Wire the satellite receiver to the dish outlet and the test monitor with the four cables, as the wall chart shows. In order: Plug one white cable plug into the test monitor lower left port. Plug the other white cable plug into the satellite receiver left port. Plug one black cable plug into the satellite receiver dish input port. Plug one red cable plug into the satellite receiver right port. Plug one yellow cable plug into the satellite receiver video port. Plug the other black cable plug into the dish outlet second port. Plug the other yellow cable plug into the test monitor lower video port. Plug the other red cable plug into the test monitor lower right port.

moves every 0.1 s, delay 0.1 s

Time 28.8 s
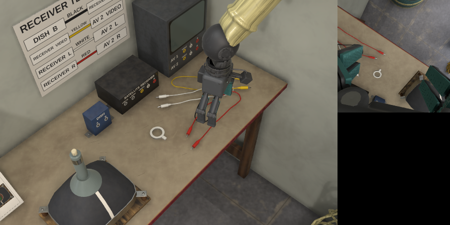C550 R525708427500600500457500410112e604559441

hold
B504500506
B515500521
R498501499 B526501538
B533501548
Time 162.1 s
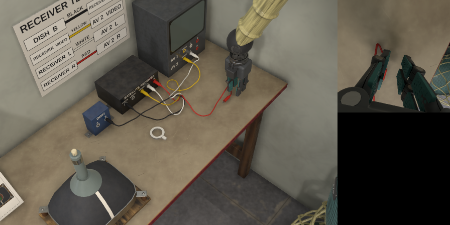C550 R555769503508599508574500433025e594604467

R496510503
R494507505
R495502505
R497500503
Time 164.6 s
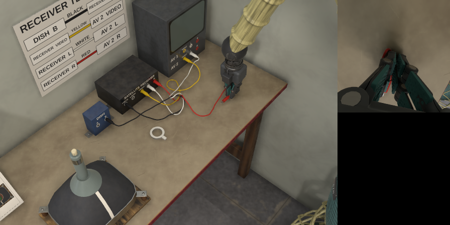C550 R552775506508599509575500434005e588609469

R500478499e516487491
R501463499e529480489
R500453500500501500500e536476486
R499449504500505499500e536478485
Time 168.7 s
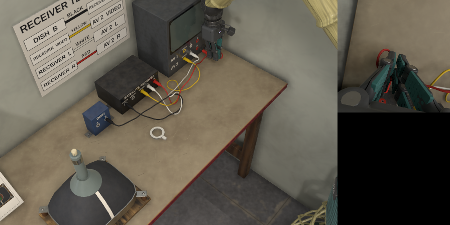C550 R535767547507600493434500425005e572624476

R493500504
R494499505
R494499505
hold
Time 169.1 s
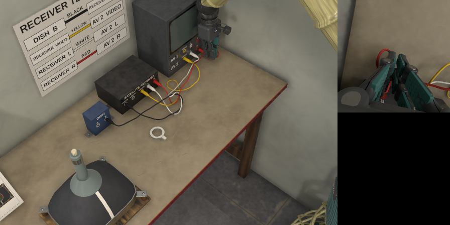C550 R533766550507599493434500425005e570625477

hold
hold
R499499501503499503500
R498499501505499506500
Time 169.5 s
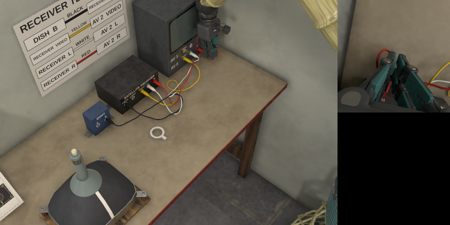C550 R533767550506600495434500425005e571625477

R496498503504500505500
R494498504
R493499505
R492499506
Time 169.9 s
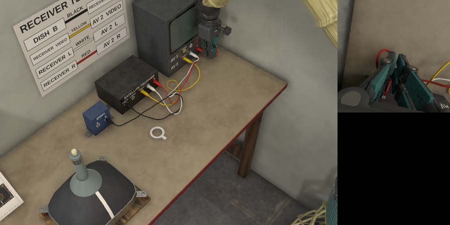C550 R532767551503600497434500425006e572624477

hold
hold
hold
R499498500
R501499498
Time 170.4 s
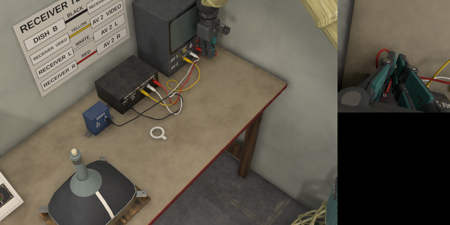C550 R531767551503600497434500425005e572625478

R502499497
R501498497
hold
hold
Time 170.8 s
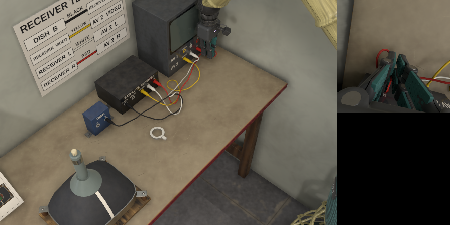C550 R531767551502600498434500425006e572624477

R500499499500500500500
hold
hold
hold
R501499499500500500514
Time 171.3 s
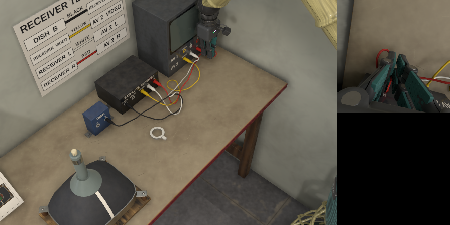C550 R531767551502600498434500425006e572624477

hold
hold
hold
R500496499
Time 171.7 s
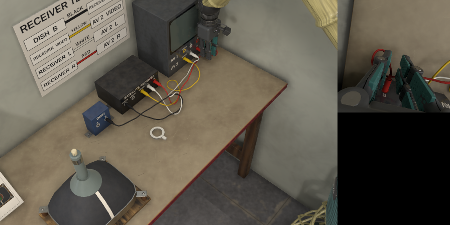C550 R531767551502600498434500425020e572624477

R503485497
R507475493500500500516
R514468487
R521465482500500499537
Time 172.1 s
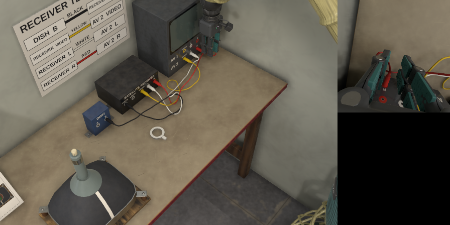C550 R535757548502600498434500425036e577617472

R526465476
R527470475499500500527
R523477480
R517484486500500499507
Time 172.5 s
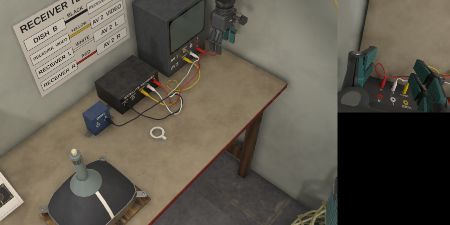C550 R545744538501600498434500425075e588605461

R510490490e505492485
R506493493e503496491
Re501499497
hold
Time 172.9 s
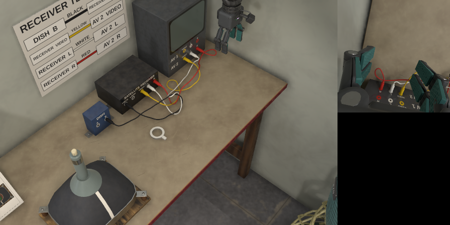C550 R549741535502600499434500425080e590603457

hold
hold
hold
hold
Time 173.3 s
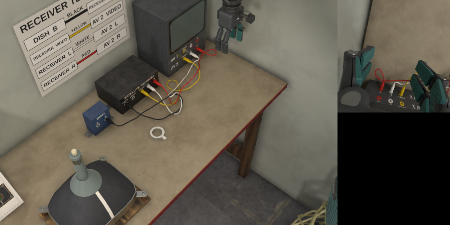C550 R548741535503600498434501425080e590603457

hold
hold
hold
hold
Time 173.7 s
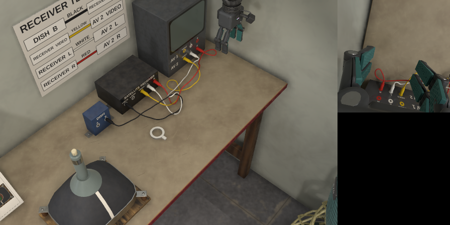C550 R548741535503600498434501425080e590603457

hold
hold
hold
hold
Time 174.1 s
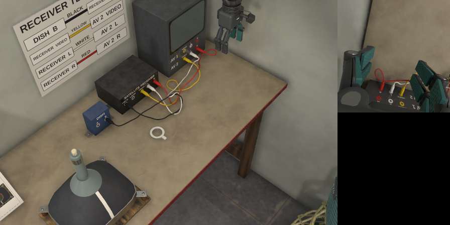C550 R548741535503600498434501425080e590603457

done
